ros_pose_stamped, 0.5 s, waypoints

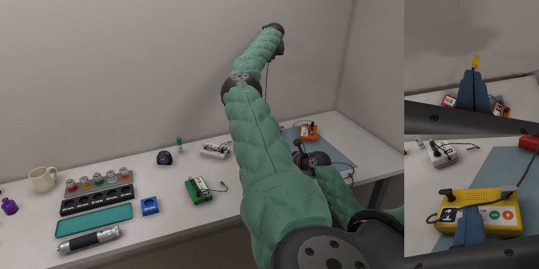R 814 -105 44, 78 44 -44, 49 -87 1, 0. L 1140 -220 393, 63 -25 -74, -35 -94 2, 0. Camera -66 406 845, 82 -18 -54, -26 -96 -8
right_pose: {position: {x: 0.8137, y: -0.1054, z: 0.0441}, orientation: {x: -0.819, y: -0.217, z: -0.514, w: 0.132}}
right_gripper: {position: 0.0000}
left_pose: {position: {x: 1.1402, y: -0.2204, z: 0.3927}, orientation: {x: 0.918, y: -0.160, z: 0.356, w: 0.075}}
left_gripper: {position: 0.0001}

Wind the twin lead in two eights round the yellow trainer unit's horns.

right_pose: {position: {x: 0.8137, y: -0.1049, z: 0.0354}, orientation: {x: -0.825, y: -0.218, z: -0.504, w: 0.133}}
right_gripper: {position: 0.0004}
left_pose: {position: {x: 1.1518, y: -0.1422, z: 0.4880}, orientation: {x: 0.916, y: -0.156, z: 0.363, w: 0.070}}
left_gripper: {position: 0.0000}
